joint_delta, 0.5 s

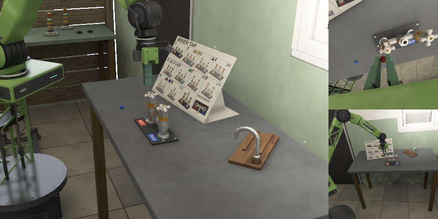R joints 9 34 102 -5 40 -51, 841 -142 137, 6 -7 -100, 71 -70 9, 14. Torso joints 563. Base. Camera 1435 -1300 616, -38 83 -40, 91 42 0

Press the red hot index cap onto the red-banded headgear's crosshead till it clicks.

R502515485496494501493 B500500500
